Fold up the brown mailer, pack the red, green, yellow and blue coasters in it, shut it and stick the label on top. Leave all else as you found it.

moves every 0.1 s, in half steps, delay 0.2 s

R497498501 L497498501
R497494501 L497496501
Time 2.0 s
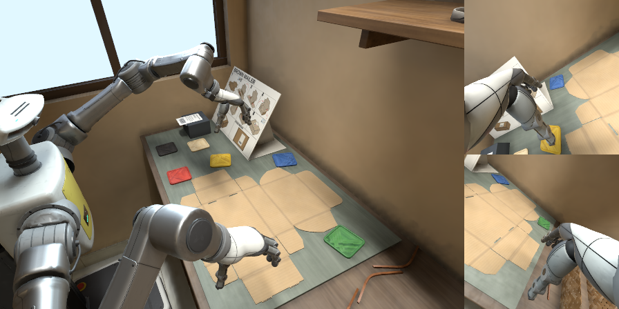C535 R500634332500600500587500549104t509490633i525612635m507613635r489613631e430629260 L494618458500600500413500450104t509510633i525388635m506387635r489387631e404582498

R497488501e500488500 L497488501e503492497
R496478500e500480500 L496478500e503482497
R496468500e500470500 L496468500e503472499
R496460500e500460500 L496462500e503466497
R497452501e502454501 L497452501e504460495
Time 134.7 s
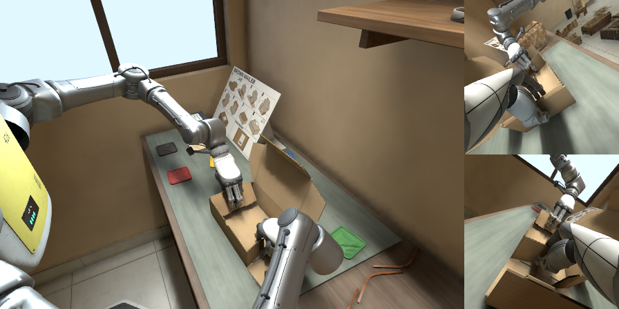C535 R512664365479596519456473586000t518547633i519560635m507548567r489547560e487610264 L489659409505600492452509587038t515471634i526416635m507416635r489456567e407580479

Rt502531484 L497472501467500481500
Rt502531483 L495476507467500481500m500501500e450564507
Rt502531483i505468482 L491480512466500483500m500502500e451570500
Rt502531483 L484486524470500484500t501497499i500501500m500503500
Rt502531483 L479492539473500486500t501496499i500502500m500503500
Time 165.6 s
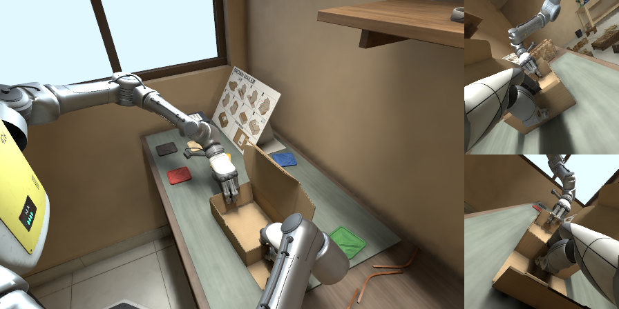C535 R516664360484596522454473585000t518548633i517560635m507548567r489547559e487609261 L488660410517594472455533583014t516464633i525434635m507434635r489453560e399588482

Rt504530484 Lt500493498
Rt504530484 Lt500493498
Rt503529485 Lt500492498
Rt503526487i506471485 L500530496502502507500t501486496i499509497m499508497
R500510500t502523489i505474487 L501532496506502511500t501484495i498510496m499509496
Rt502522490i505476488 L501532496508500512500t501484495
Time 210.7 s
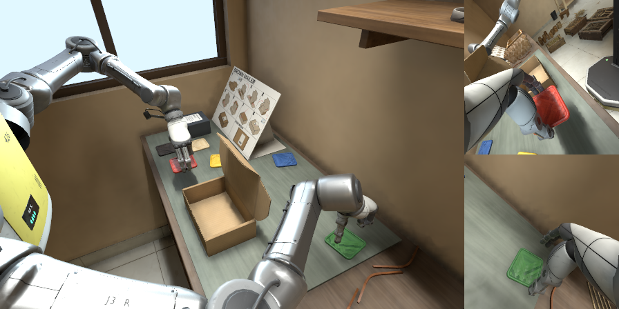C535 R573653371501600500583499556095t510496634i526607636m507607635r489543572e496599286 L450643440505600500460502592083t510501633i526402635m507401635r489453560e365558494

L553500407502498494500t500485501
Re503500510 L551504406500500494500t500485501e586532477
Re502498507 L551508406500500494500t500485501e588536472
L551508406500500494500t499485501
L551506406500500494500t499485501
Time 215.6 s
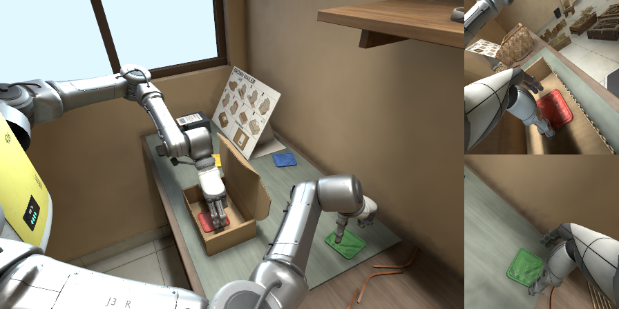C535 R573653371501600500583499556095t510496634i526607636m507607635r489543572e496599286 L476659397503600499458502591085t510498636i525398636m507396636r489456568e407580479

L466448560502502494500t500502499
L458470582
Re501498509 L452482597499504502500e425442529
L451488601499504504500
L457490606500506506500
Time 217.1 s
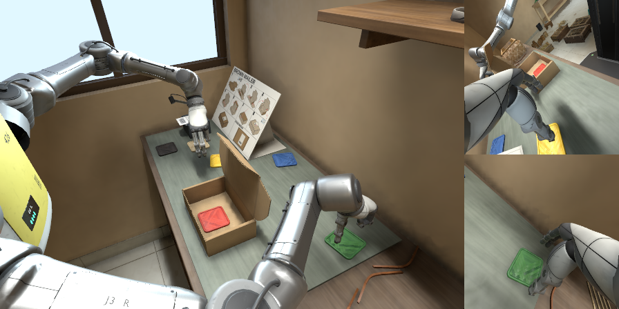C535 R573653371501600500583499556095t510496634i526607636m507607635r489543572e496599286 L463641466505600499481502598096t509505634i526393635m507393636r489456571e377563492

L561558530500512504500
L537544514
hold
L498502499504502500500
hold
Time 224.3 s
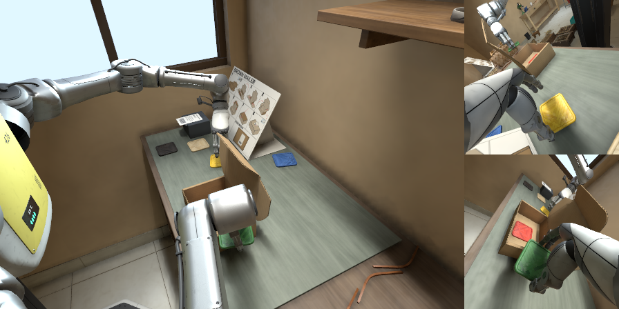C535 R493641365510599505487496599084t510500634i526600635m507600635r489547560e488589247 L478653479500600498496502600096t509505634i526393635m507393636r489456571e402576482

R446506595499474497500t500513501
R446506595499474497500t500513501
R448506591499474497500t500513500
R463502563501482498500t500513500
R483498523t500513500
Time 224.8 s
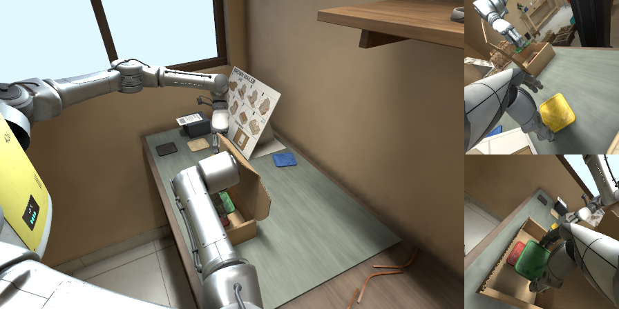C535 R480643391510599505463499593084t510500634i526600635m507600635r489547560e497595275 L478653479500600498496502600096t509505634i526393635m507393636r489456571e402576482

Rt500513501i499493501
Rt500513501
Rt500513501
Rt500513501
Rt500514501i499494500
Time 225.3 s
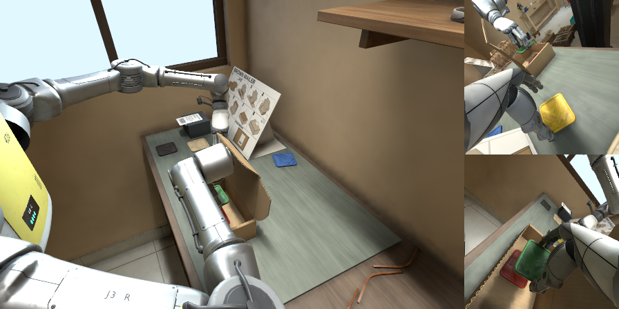C535 R476643396511599506458499591084t510500634i526600636m507600635r489547560e497596285 L478653479500600498496502600096t509505634i526393635m507393636r489456571e402576483

R500496496t500514501
R500496496t500514500
Rt499513501
Rt499513501
Rt499513501
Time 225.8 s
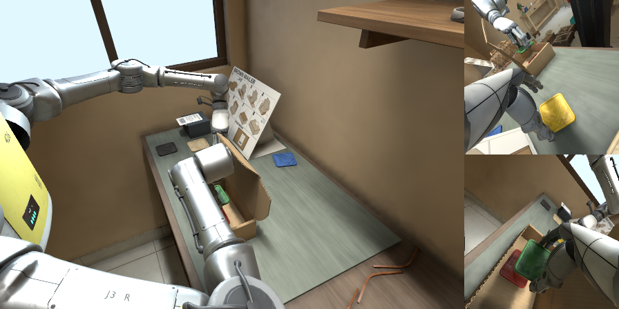C535 R477643396511599507458499591084t510501634i526600635m507600635r489547560e497596284 L478653479500600498496502600096t509505634i526393635m507393636r489456571e402576483

R499510497t499514501
R499536497499498504500t499514500
R499558497495498509500t499513500
R501564498494500510500t499513500
R501558498496500511500t499513501
R499550497496500509500t499513501
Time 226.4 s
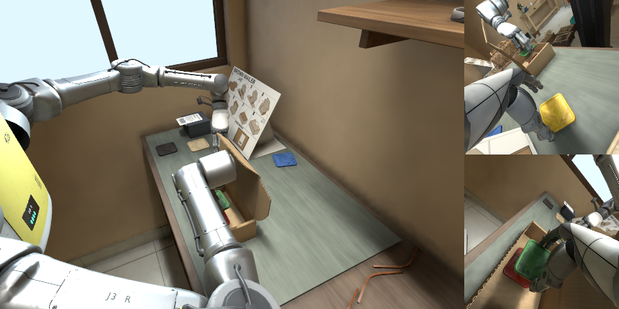C535 R477650396508600505458499591084t510500634i526600635m507600635r489547560e496599285 L478653479500600498496502600096t509505634i526393635m507393636r489456571e402576483

R499542497497500507500t499513501
R499532497t499514501
R501522498t499513501i500494501
Rt499513500
R499502497t499513500
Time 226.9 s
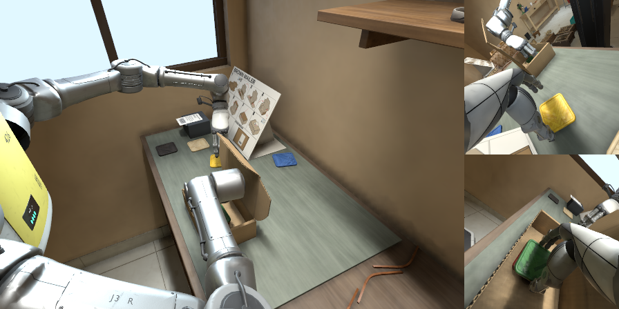C535 R477663396500600501458499591084t510500634i526600635m507600635r489547560e494605287 L478653479500600498496502600096t509505634i526393635m507393636r489456571e402576483

Rt499513500
Rt499513500
Rt499508500i500496500m500496500 L497506497t500503500i500497500m500497500
Rt500501500i500499500m500499500 L498526495i500496500
Rt500499500i500501500m500501500 L498540495e520522486
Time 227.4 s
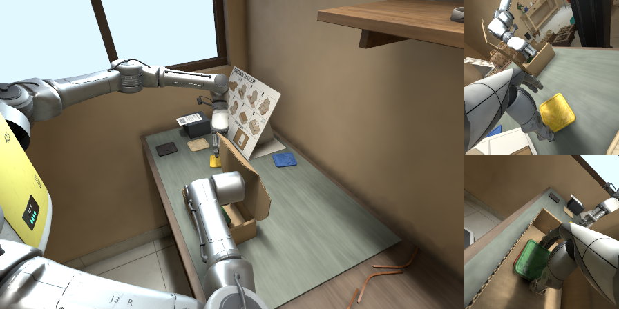C535 R477665396500600501458499591084t510500633i526600636m507600635r489547560e494605286 L478653479500600498496502600096t509505634i526393635m507393636r489456571e402576482

L498542495
R499490497501500498500t500499500i500501500m500501500 L498534495
R496470499502500494500t500499500i500501500m500501500 L498530495
R496446499506500490500t499496500i500504500m500504500 L496526499
R495424496508500484500t499495500i500505500m500505500r500498504 L496524499
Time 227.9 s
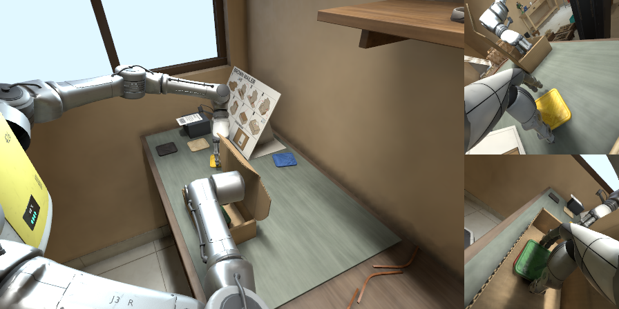C535 R477664396501600502458499591087t510499633i526602635m507602635r489547560e494605286 L478663478500600498496502600103t509508634i526389635m507390636r489456571e404581481

R498414489508502484500t499497500r500497507 L497520497
R506420474504502489500r500498508
R516436457502504494500i499500500r500499506
R527452440503506499500t500501500i499500500r500500504 L499504497m500499500
R533464425501506503500
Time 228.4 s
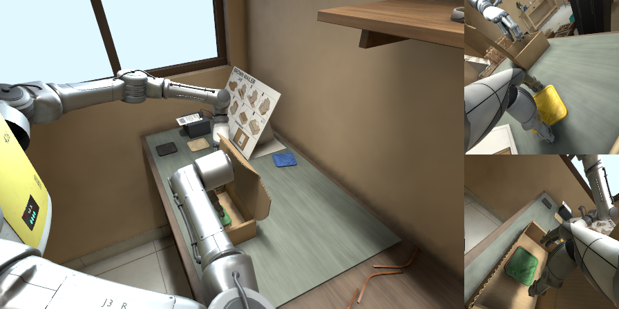C535 R478644393513599507459499591097t509494633i526607635m507607635r489544568e496598282 L478668478500600498496502600103t509509633i526389635m507390635r489456571e405585479

R537474414500506504500r500500502
R541478411500508504500e484452408
R541480409500510506500
R541478409500508506500 Lm500498500
R539480408500508504500
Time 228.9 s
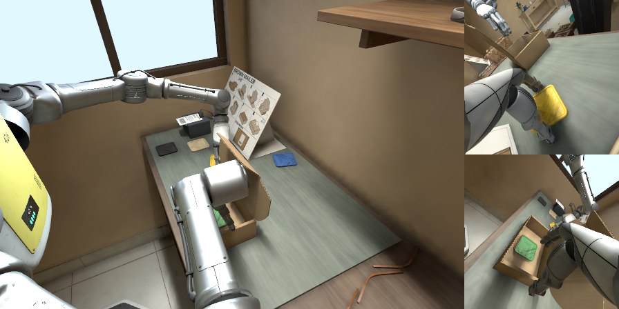C535 R487636372511599508465496594096t510495633i525607635m507607635r489544571e494587260 L478668478500600498496502600103t509509633i526389635m507390635r489456571e405585479

R539480408500508504500
R539480408500508504500 Lm499498501
R534482423500508504500
R520488458 Lt500499500
R507496488
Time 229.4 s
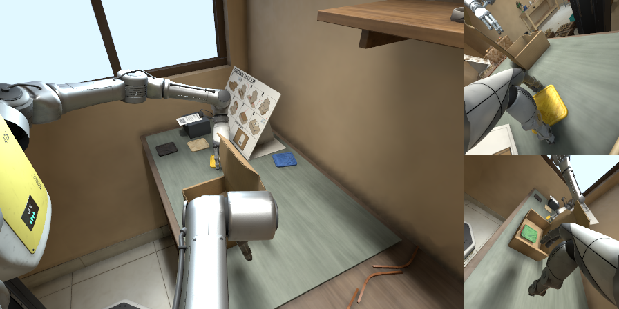C535 R498631348508599509473494596096t510495633i525607635m507607635r489544572e485573237 L478668478500600498496502600103t509509633i526389635m507390635r489456571e405585479

R500500500 Lm500497500
Lm500497500
Lt500499501m499497500
hold
hold
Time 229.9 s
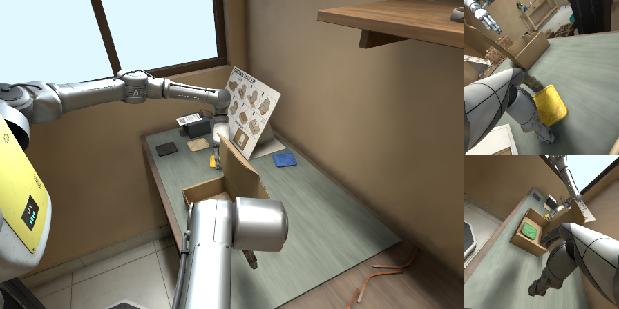C535 R500630345507599509474494596096t510495633i525607635m507607635r489544572e482570233 L478668478500600497496503600103t509509633i526389635m507390635r489456571e405585479

Lm499496500
hold
hold
Li500503500m500502500
Lt501496500i500506500m500506500
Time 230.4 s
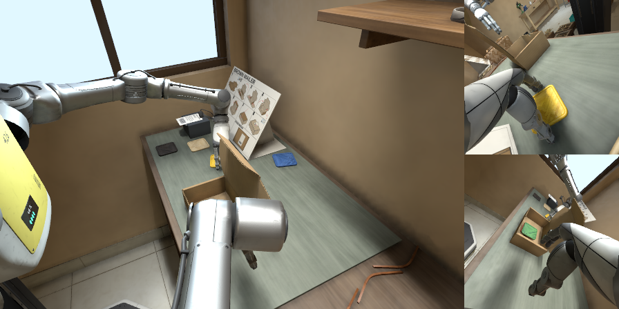C535 R500630344507599509474494596096t510495633i525607635m507607635r489544572e482570233 L478668478500600498496502600103t509508634i526389635m507390635r489456571e405585479

Lt501492500i500508500m500510500
Lt502489501i500509500m500513501
Lt502487501i500505500
Lt501492501i500504500m499506501
Lt501493501i500503500m499505500
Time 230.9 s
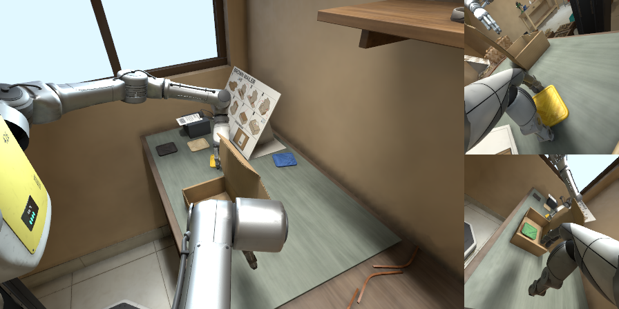C535 R500630344507599509474494596096t510495633i525607635m507607635r489544572e482570233 L478667478500600498497502600091t510504633i526400636m507395635r489456571e405585479

Lt500498501i499500500
Li500499500
R497498501 Lm500505500
Lt500499500m500505500
Lt500501500
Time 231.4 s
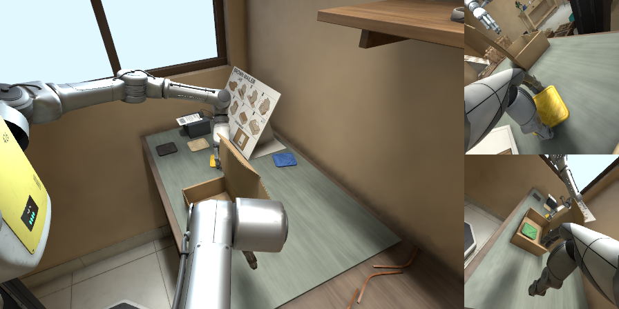C535 R499630344507599509474494596096t510495633i525607635m507607635r489544572e482570233 L478667478500600498497502600087t510502634i526399635m507398635r489456571e405585479

Lt500497500i500502500m500501500
Lt500493501i499504500m500503500r500500498
Lt500488501i499506500m500506500r500500497
Lt500488501r500500497
Lt500487501i500506500m500507500r500500497
Lt500487501i500506501r500500497
Lt500486501i500507501r500500497
Lt500486501r500500497
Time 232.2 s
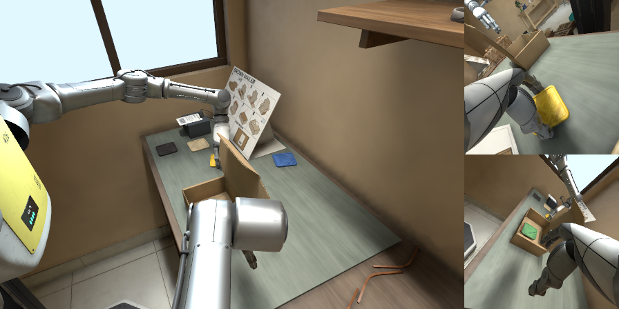C535 R499630344507599509474494596096t510495633i525607635m507607635r489544572e482570233 L478667478500600499497501600084t510501634i526401635m507400635r489456567e405584479

Lt500486501r500499497
Lt500486501r500499497
Lt500486501r500499497
Lt500486501r500499498
L496500500t500486501
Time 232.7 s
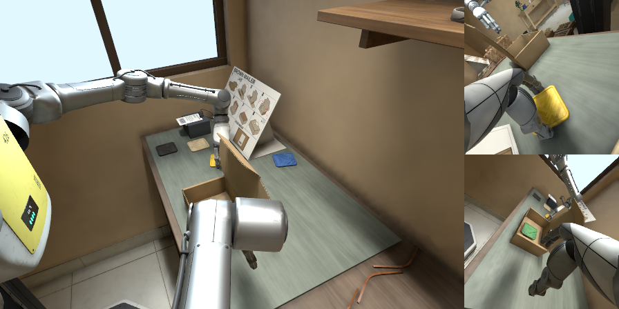C535 R499630344507599509474494596096t510495633i525607635m507607635r489544572e482570233 L478667478500600499497501600084t510501634i526401636m507401635r489455563e405584479

L496492500t500486501r500498499
L496470499t500487501
L495430496498498499500t500487501e488458515
L488404493t500487501
L471408487501494498500t500487501
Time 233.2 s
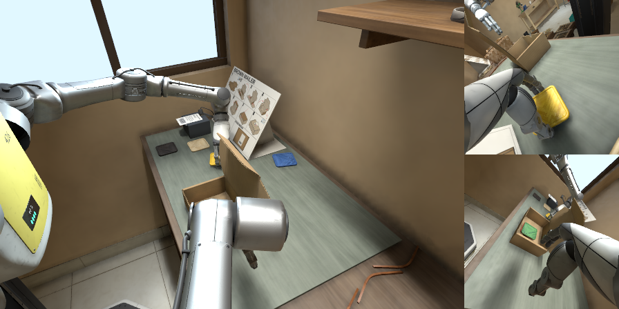C535 R500630345507599509474494596096t510495633i525607635m507607635r489544572e482570233 L478664478500600498496502600084t510501634i526401636m507401635r489453560e404583480

L454426474501490498500t500487501
L431448463501488496500t500487501
Re504504506 L421464448500484496500t500487501e402454533
L424476435498482495500t500487501e410460523
L442482422498480493500t500487501e432468515
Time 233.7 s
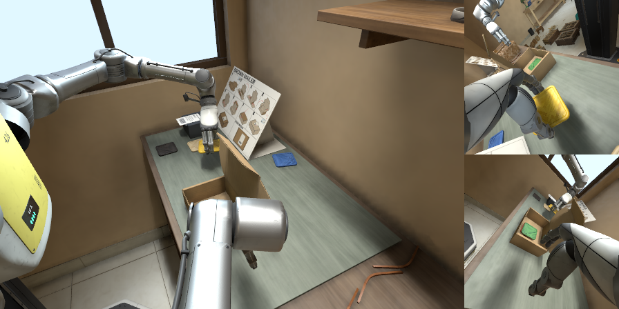C535 R500630345507599509474494596096t510495633i525607635m507607635r489544572e482570233 L467644472503600501488500599084t510501634i526401636m507401635r489453560e387568489

L464486409500480494500t500487501
L485488398500480496500t500487501
L499494390498480495500t500487501
R498500499 L510496390498482493500t500487501e523494496
L518498391500486496500t500487501e546496492
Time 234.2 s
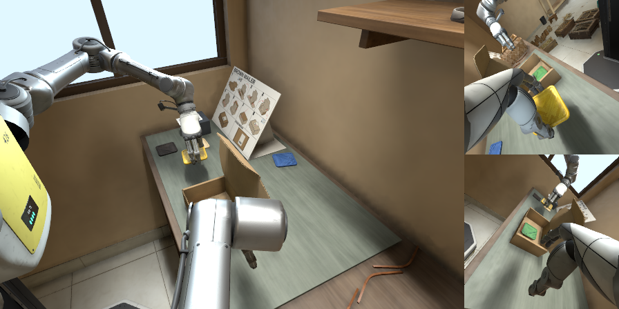C535 R499630345507599509474494596096t510495633i525607635m507607635r489544572e482570233 L457641449508600502470500596084t510501634i526401636m507401635r489453560e370559493

L527500390500490496500t500487501e560506489
L536504394498492495500t500487501e573522483
L542506396t500487501
L546506398499498497500t500487501
L546510398500498496500t500487501
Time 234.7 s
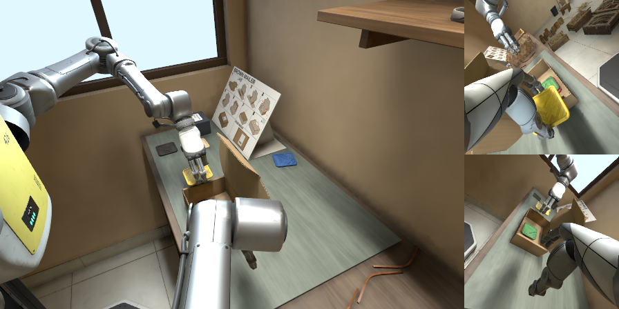C535 R499630345507599509474494596096t510495633i525607635m507607635r489544572e482571233 L464641421510599503460501592084t510501634i526401636m507401635r489453560e382559491

L546508398500498496500t500487501
L538506412500498496500t500487501
L521502450t500487501
L506500485t500487501
Lt500487501
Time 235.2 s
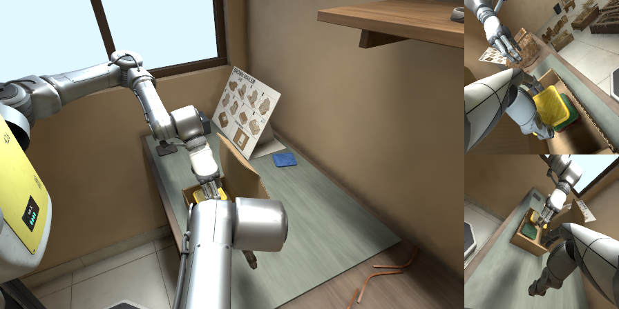C535 R500630344507599509474494596096t510495633i525607635m507607635r489544572e482570233 L476643397511599503459502591084t510501634i526401636m507401635r489453560e403570482

Lt500487501
Lt500487501
L498502499t500487501
L498522499499500504500t500487501
L499546502497500507500t500487501
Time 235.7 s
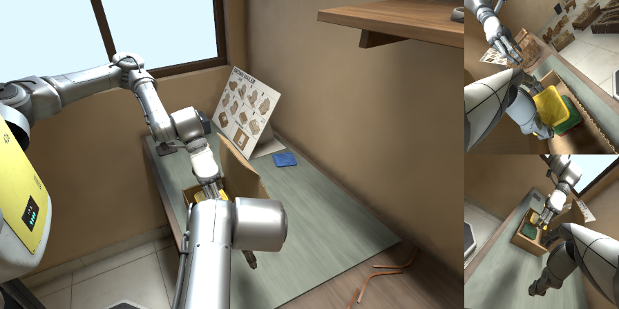C535 R499630345507599509474494596096t510495633i525607635m507607635r489544572e482570233 L476643396512599503459502591084t510501634i526401636m507401635r489453560e404571482

L499558504494498510500t500487501
L499556502494498510500t500487501e515520489
L497550501496500509500t500487501
L500540500497500507500t500487501
L498534499t500487501
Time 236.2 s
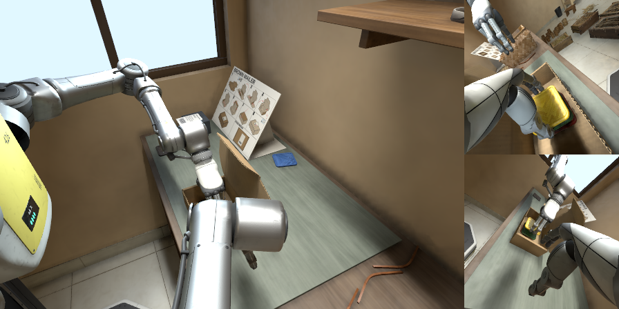C535 R499630345507599509474494596096t510495633i525607635m507607635r489544572e482571233 L476656397504600499458502591084t510501634i526401636m507401635r489453560e407576480

L497526501499500502500t500487501
L497514501t500487501
Lt500487501
Lt500487501
Lt500487501
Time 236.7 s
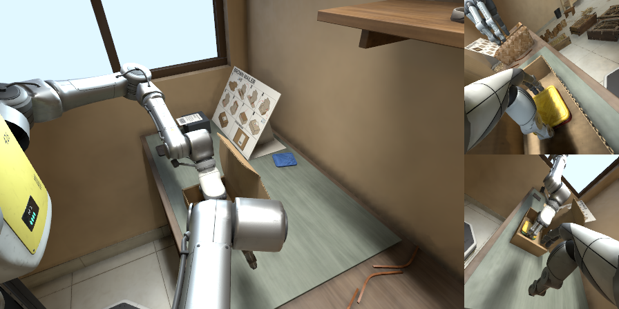C535 R499630344507599509474494596096t510495633i525607635m507607635r489544572e482570233 L476663397501600498458502591084t510501634i526401636m507401635r489453560e409580478

L497502501t500489501i499506500
Lt500495500i500502500m500502500
Lt500501500i500499500m500499500
hold
Lt500501500i500499500m500499500
Li500499500m500499500
Lt500502500i500497500m500497500
Lt499504500i500495500m500495500
Li500495500m500496500
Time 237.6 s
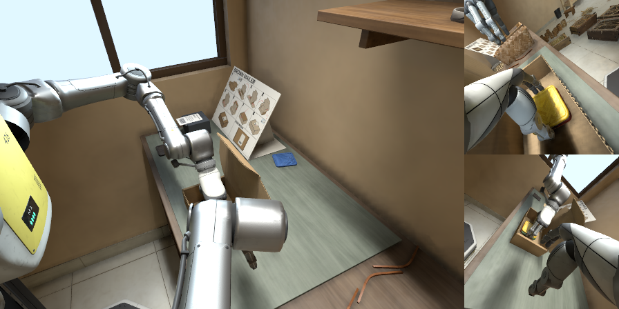C535 R499630344507599509474494596096t510495633i525607635m507607635r489544572e482571233 L476663397501600498458502591088t510503634i526399635m507399635r489453560e409580478

Lt500501500
Lt500498500i500498500m500497500r500502505
hold
Lr500501506
L496482499501500496500i499500500r500501506
L496460499504500491500r500501505
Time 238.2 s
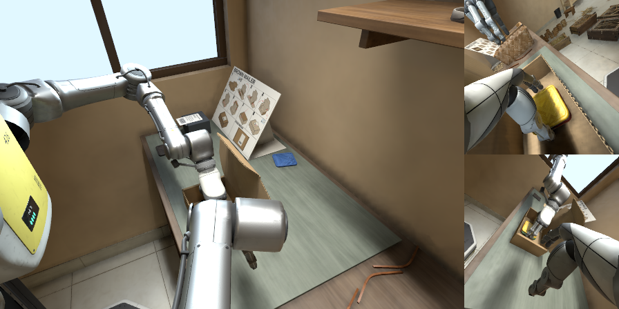C535 R499630344507599509474494596096t510495633i525607635m507607635r489544572e482570233 L476663397501600498458502591096t510505634i526393635m507393635r489455564e409580478

L494436500506500485500r500501504
L492422505509498482500r500501502
L485424518506496485500
L476434536501492492500
L466452560499486497500
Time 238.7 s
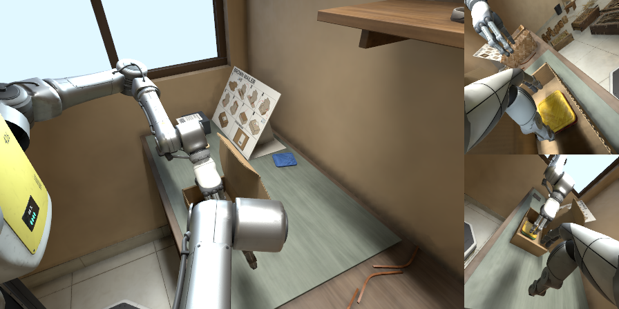C535 R499630344507599509474493596096t510495633i525607635m507607635r489544572e482570233 L476651397511599503458502591096t510505634i525393635m507392635r489456571e405576481

L457468580498482499500
L450478590496480500500
L448484596493478502500e399462530
L451486595494476504500e406458522
L454486592496474505500e411462515
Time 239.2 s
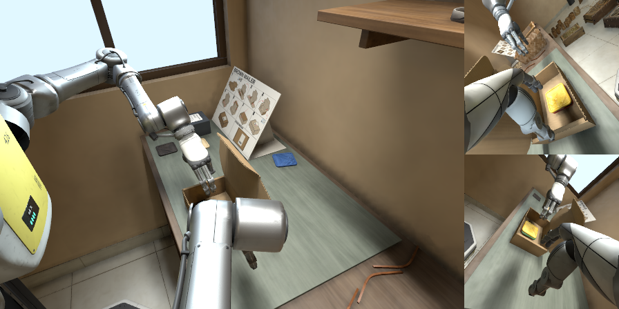C535 R499630345507599509474493596096t510495633i525607635m507607635r489544572e482571233 L467639414514599504446505584096t510505634i525393635m507392635r489457571e384568490

L465488587496472505500e422470509
L473490582496470505500e437474504
L484492575496468505500
L492490572495464507500
L493494568497462507500
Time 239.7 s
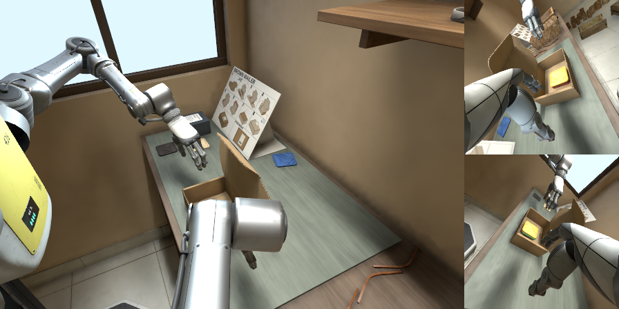C535 R499630345507599509474494596096t510495633i525607635m507607635r489544572e482571233 L457636438511599502427507568096t510505634i525393635m507392635r489457571e361559494

L494494566497464507500
L495492569497464507500
L494492566498464506500
L495494545499474504500
L498496516
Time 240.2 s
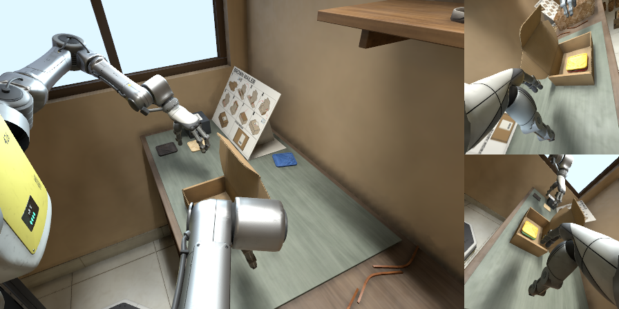C535 R499630345507599509474494596096t510495633i525607635m507607635r489544572e482571233 L455635456504600500408504540096t510505634i525393635m507392635r489457571e351556494

hold
hold
hold
hold
hold
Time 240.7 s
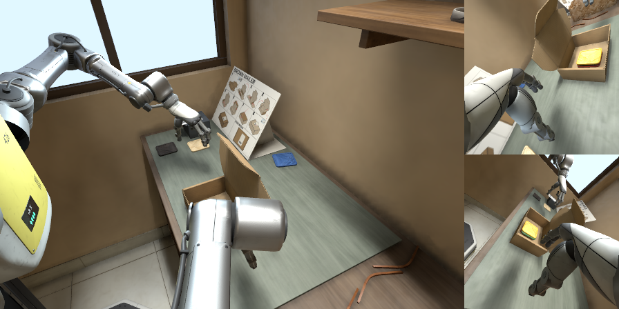C535 R499630345507599509474494596096t510495633i525607635m507607635r489544572e482571233 L455634463502600499404502529096t510505634i525393635m507392635r489457571e349555494

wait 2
B502501500
B511506500
L498498499 B523511500
B529514500
B525513500
B514507500
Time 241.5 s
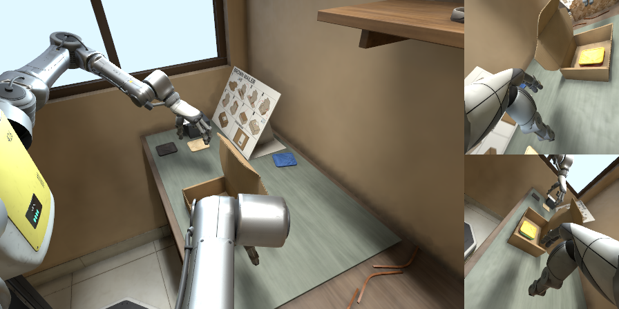C535 R502630348508599509474493596096t510495633i525607635m507607635r489544572e485571237 L457633465503600500404502529096t510505634i525393635m507392635r489457571e353555498

hold
hold
hold
hold
hold
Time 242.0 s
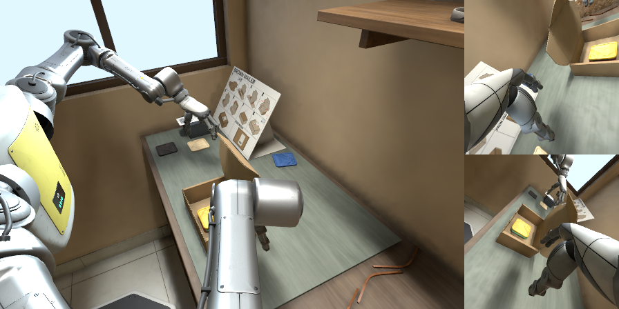C535 R507630354508599509474494596096t510495633i525607635m507607635r489544572e490570242 L462633472502600499404502529096t510505634i525393635m507392635r489457571e356555503

hold
hold
R493496495500500500500
R497498497
hold
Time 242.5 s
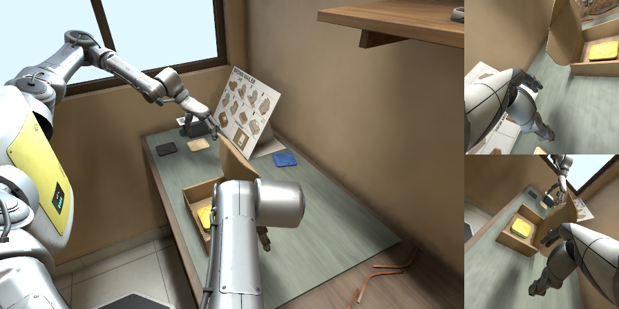C535 R507630355507599508474494596096t510495633i525607635m507607635r489544572e490571243 L463634473502600499404502529096t510505634i525393635m507392635r489457571e357555503

L517498500500494500500
R498498499 L549490500500478500500
R496498499 L577486500500466500500
L588486499502464501500
L591486498502466501500
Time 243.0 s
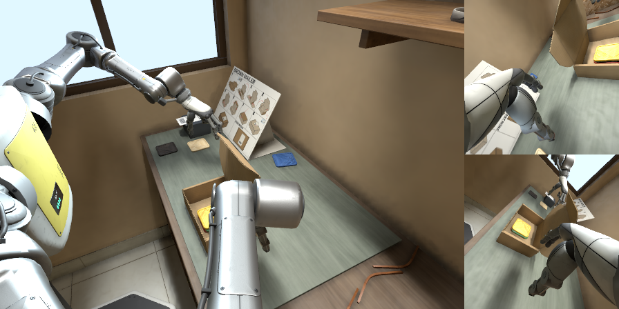C535 R507630355507599508474494596096t510495633i525607635m507607635r489544572e490571243 L467633472502600499403502523096t510505634i525393635m507392635r489457571e361557504

L593488493501468498500
L597490488501472498500
L600494485503478499500e603524477
L605498484503482499500
L605504482503486497500
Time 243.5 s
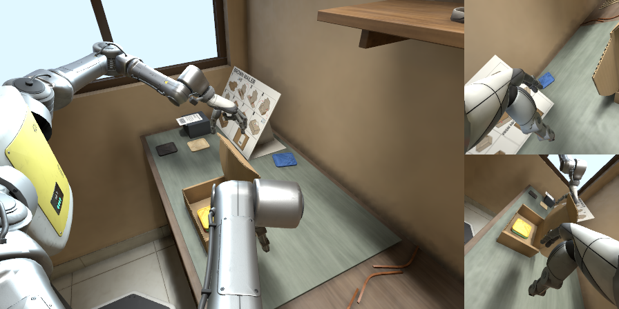C535 R507630355507599508474494596096t510495633i525607635m507607635r489544572e490571243 L491631472501600499400501493096t510505634i525393635m507392635r489457571e383566502

L605512484505488498500
L604514491507490498500
L600522495507492498500
L594532502507494498500e589524442
L583540506507496498500
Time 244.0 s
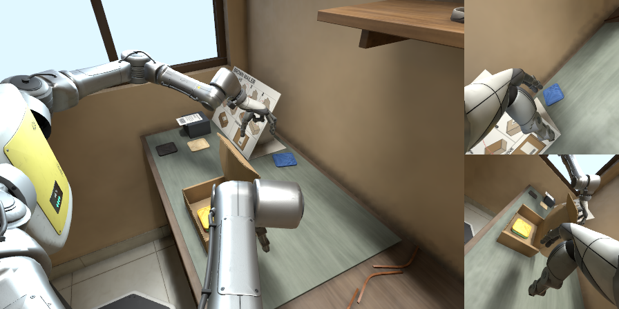C535 R507630354507599508474494596096t510495633i525607635m507607635r489544572e490570243 L520633468500600502402501480096t510505634i525393635m507392635r489457571e410573492

L570548514507498498500
L555558519
L546568524
L535558522
L517528511
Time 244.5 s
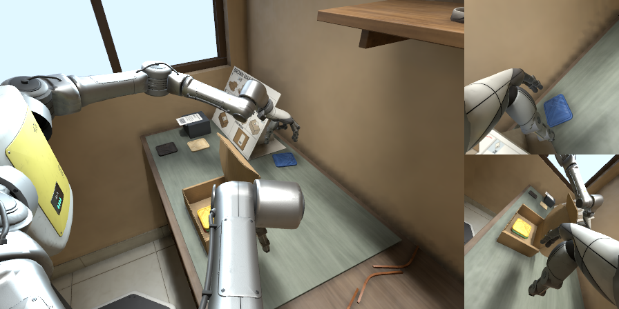C535 R507630354507599508474494596096t510495633i525607635m507607635r489544572e490570243 L541645471499600506403500477096t510505634i525393635m507392635r489457571e429580478

L501506503
hold
hold
hold
hold
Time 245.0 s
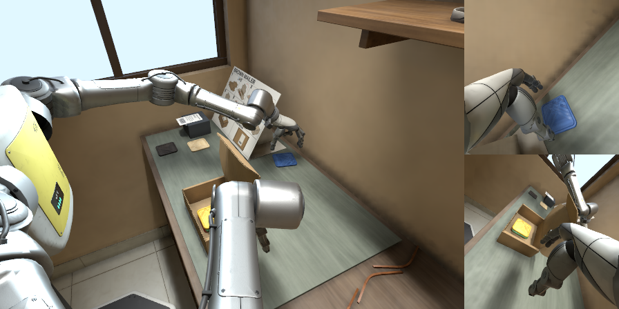C535 R507630354507599508474494596096t510495633i525607635m507607635r489544572e490570243 L546652474500600506403501477096t510505634i525393635m507392635r489457571e433585473

L499500504
hold
hold
hold
L496520500t500503500i500498500m499498500
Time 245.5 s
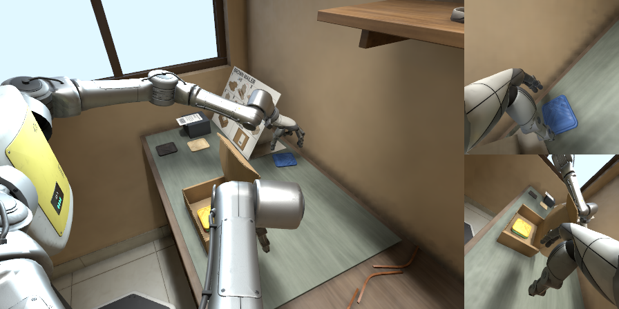C535 R507630354507599508474494596096t510495633i525607635m507607635r489544572e490570243 L546653474500600507403502477096t510505634i525393635m507392635r489457571e433585473

L495540502t499504500i500497500m499497501
L496546500500498500500
L496538500i500499500m500499500
L496534500
L496528500e510514485
